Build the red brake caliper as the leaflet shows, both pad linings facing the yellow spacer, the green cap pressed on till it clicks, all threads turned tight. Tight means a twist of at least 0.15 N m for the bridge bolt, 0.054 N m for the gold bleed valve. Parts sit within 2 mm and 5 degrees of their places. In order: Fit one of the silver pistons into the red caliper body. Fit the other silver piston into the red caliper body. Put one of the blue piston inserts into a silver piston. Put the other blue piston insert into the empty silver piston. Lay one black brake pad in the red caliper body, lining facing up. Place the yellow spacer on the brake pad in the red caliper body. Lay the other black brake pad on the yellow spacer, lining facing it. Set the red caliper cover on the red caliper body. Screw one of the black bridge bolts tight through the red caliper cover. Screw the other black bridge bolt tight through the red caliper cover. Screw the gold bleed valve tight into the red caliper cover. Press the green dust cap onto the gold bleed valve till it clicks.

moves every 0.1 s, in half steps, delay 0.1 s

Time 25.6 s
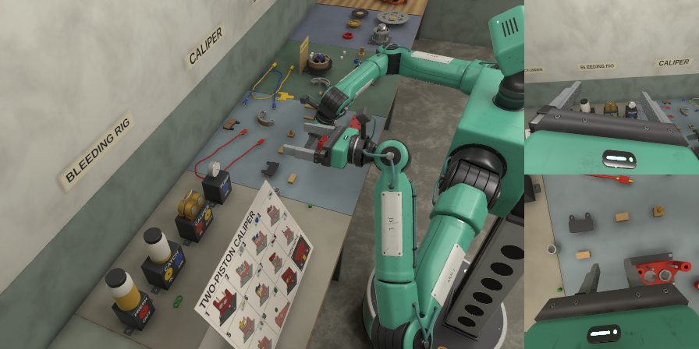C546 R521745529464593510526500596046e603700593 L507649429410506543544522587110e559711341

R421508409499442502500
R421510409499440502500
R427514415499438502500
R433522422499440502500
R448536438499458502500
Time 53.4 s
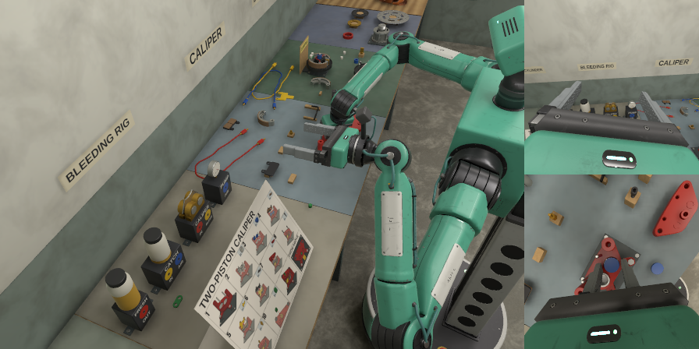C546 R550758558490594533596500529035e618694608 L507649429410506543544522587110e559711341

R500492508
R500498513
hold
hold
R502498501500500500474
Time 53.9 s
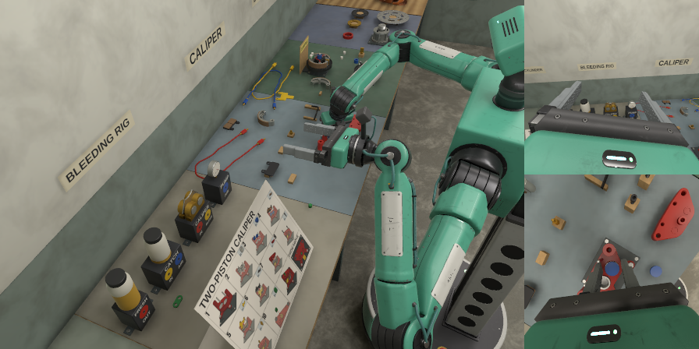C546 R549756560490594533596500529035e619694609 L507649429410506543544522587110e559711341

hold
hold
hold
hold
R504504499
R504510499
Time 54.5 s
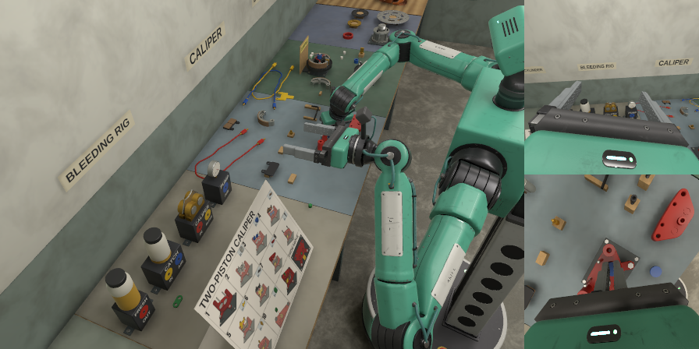C546 R549756560490594533596500529009e619694609 L507649429410506543544522587110e559711341

R502514501
R502514501
R502512501
hold
hold
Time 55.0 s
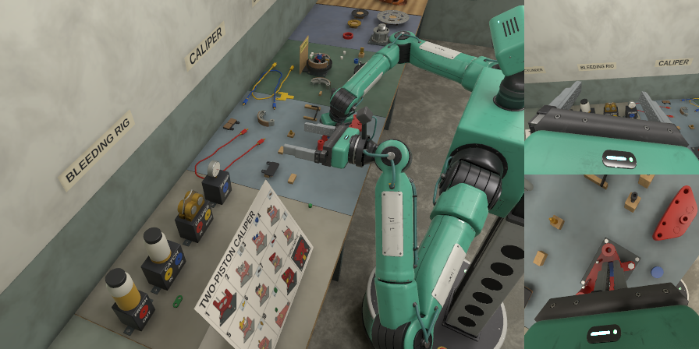C546 R549758560490594533596500529009e619695609 L507648429410506543544522587110e559711341

R502494501
R502476501
R502456501
R506444500500500500505
R513446500500498500500
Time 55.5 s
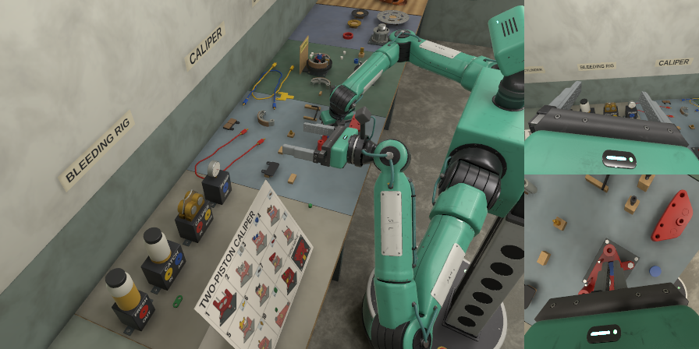C546 R549753560491594533596500529009e619691609 L507649430410506543544522587110e559711341

R519454501498490501511
R523472500498470501500
R527488498498448501515e539488526
R535498500499434498500e551490531
R543498498499430498505e558494533
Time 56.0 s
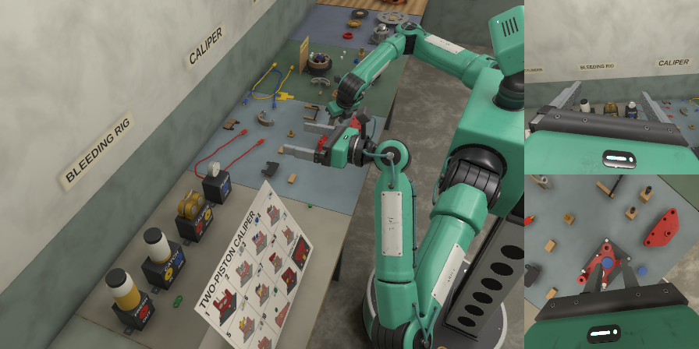C546 R554745560482594528584500554039e628687615 L507648429410506543544522587110e559711341

R547502497498430499500e566500535
R547504497498428499500e570502534
R547510497499428498500e567504528
R543510498499428498500
R543512498499430498500
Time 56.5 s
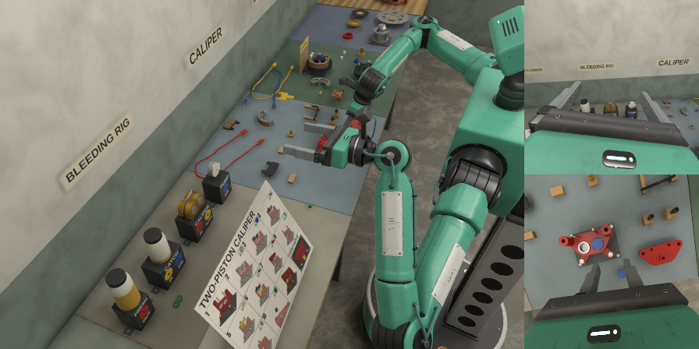C546 R566746559471595511534500594044e646687623 L507648429410506543544522587110e559711341

R541516498499430498500
R539520497499428498500
R534526496499432498500e548506513
R530538497499450498500
R527552498499468498500
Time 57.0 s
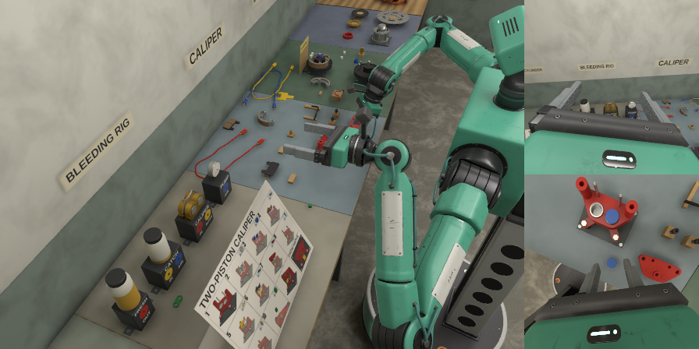C546 R576752558471595492472500596044e659690627 L507649430410506543544522587110e559711341

R516558499
R507554502500496500500
R502538501
R502524499
R502512499
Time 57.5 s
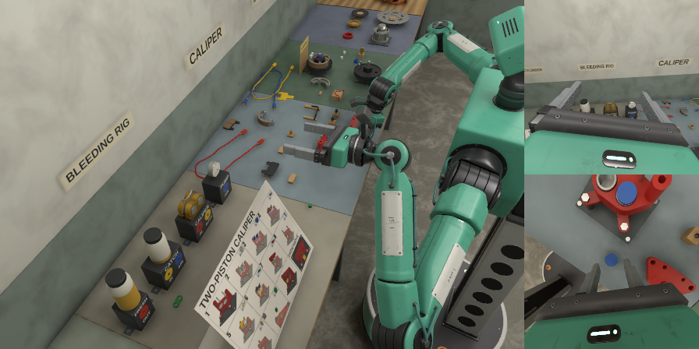C546 R578765558473596489463500593044e660696627 L507649430410506543544522587110e559711341

hold
R502500501
hold
hold
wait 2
R497512497
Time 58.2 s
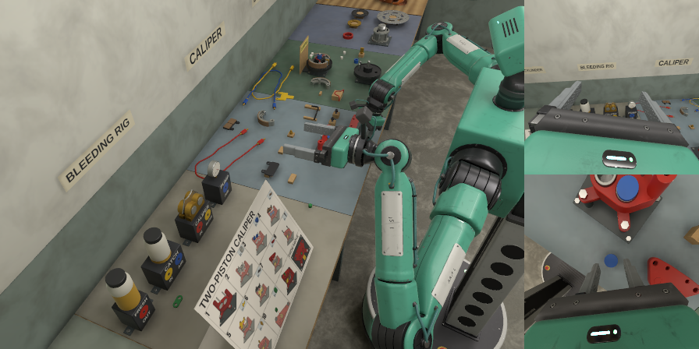C546 R578766558473596489463500593044e661697627 L507649429410506543544522587110e559711341

R494524495501500502500
R496526495
R501518498
R502510499
hold
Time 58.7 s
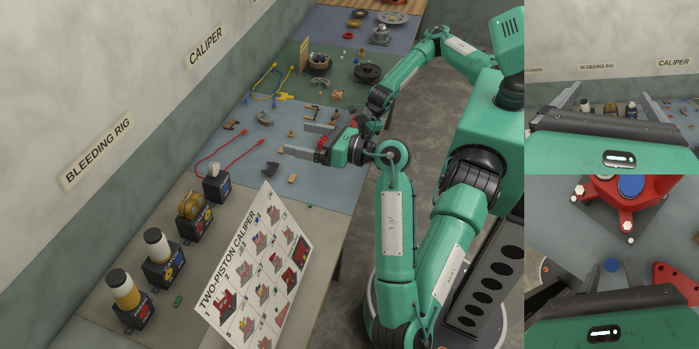C546 R577771557472596489463500593044e659700626 L507649430410506543544522587110e559711341

R502502499
R502500499500500500460
R502500499500500500460
R502498499500500500464
hold
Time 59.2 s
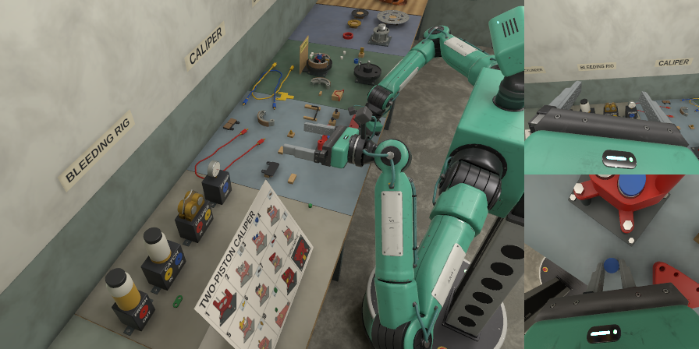C546 R577772557473596489463500593027e659700626 L507649429410506543544522587110e559711341

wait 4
R502482501e498484501
R502462501
R502438499
R495422497
R471410492500494500500
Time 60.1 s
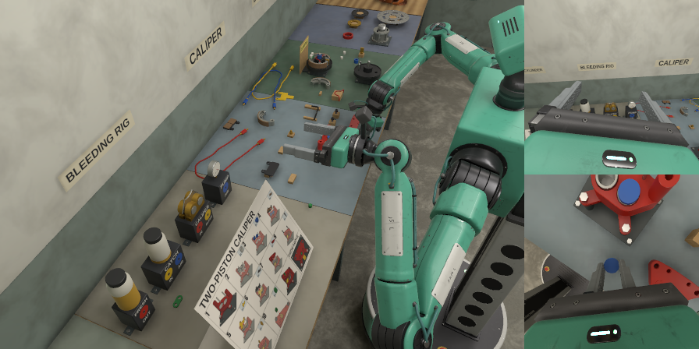C546 R577763557473596489463500593027e659694626 L507649430410506543544522587110e559711341

R445410485500488500500e447456490
R419424480500484500500e425460480
R405442476500482500500e415472475
R405470476500482500500e414488469 Le500502500
R414494477499484502500
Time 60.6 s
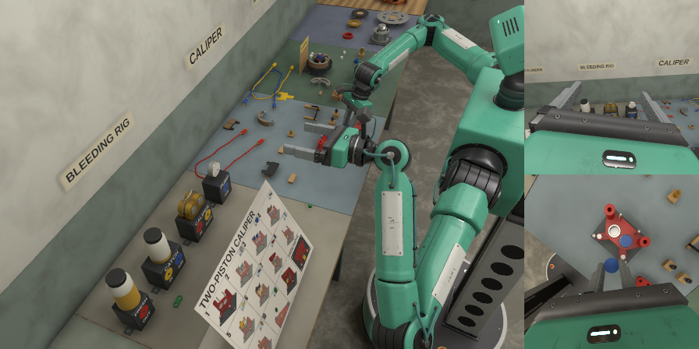C546 R558743552475596486452500587027e640685621 L507648429410506543544522587110e559712341

R439516485499490502500
R469526493
R491526498
R500520500
R502512501
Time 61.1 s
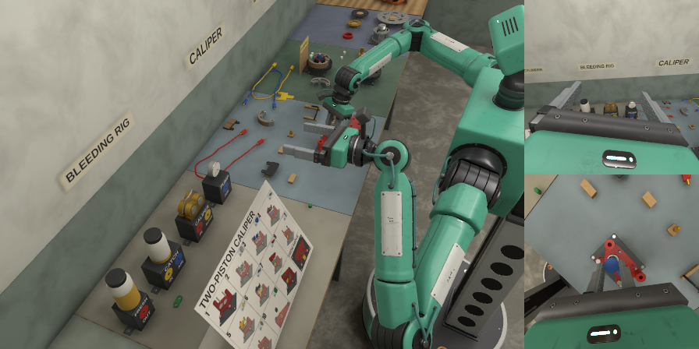C546 R546748550475595484446500584027e632689617 L507649429410506543544522587110e559711341

hold
R502500501
hold
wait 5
R502500501
R502504501
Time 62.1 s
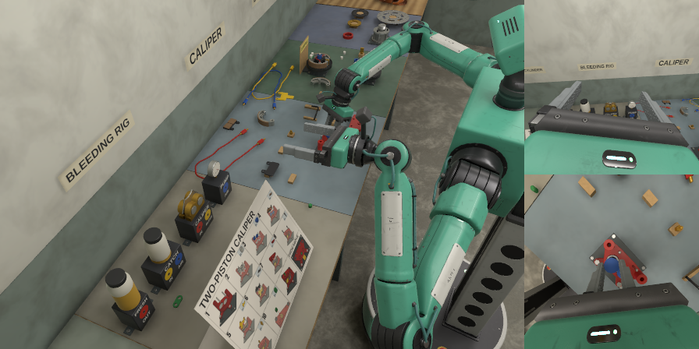C546 R546750550475595484446500584027e632689617 L507649429410506543544522587110e559712341

R504508499
R504510499502500499500
R502510499
R502510499
R502510501
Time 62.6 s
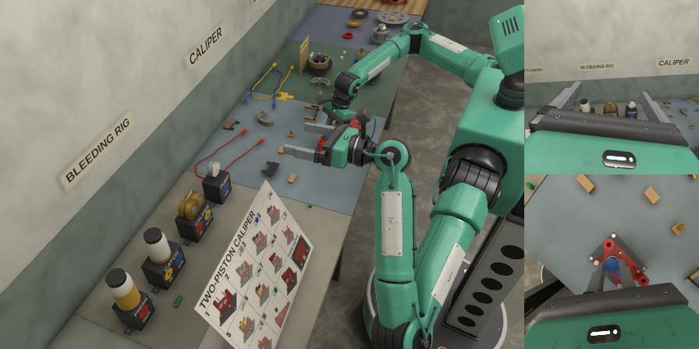C546 R546753549475596485446500584027e632690617 L507649429410506543544522587110e559712341

R502510501
R502508501499500498500
R502508499
R502508499500500500500
R502510501
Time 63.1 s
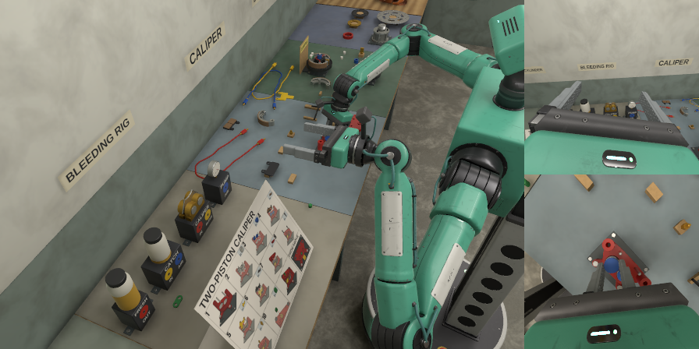C546 R546755549476596485446500584027e631692617 L507649429410506543544522587110e559712341

R504510501
R502510501
R502508501
R502508499
R504510499
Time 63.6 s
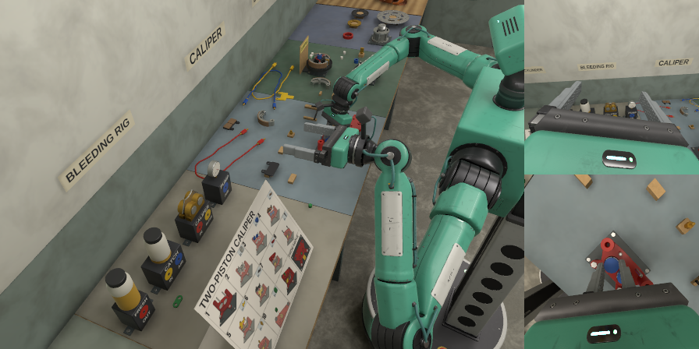C546 R546758549476596485446500584027e631693617 L507649429410506543544522587110e559712341

R504510501
R502508501
R502504501
hold
hold
R502500501500500500510
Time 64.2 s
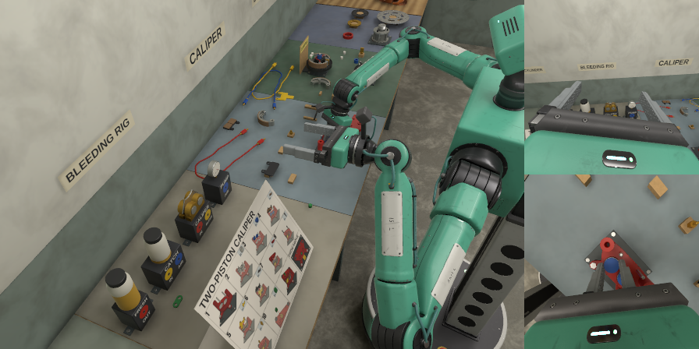C546 R546760549476596485446500584027e631694617 L507649429410506543544522587110e559712341

R502500501500500500508
hold
hold
R502492499
R501482498
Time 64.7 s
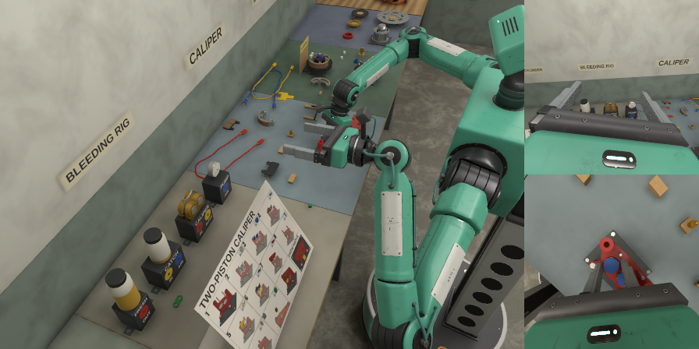C546 R546760549476596485446500584035e631694617 L507649429410506543544522587110e559712341

R497480497
R492488494
R493498496
hold
hold
